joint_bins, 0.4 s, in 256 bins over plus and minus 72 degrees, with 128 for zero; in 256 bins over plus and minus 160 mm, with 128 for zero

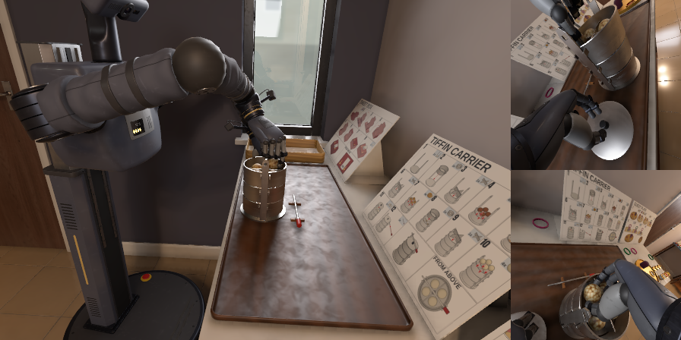R joints 108 1 -104 97 75 -95 133, 501 56 159, 7 8 -99, 80 -60 1, 20, tips 15 22 124, 15 70 125, 7 44 66, -10 41 60, -21 40 54. L joints 102 65 -122 126 63 -37 31, 451 192 51, 0 0 -100, -75 67 0, 30, tips 15 -25 124, 24 -69 125, 6 -69 126, -10 -40 66, -21 -39 59. Torso joints 628. Base. Camera 574 -708 454, -15 91 -39, 98 18 3

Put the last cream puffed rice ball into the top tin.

128 128 128 128 128 128 128 57 128 122 129 127 133 129 128 128 128 128 127 128 128 128 128 128 128 128 128 128 128 128 79 128 128 128 128 128 128 128 128 128 128 128 128 128 128 128 128 128 128 128
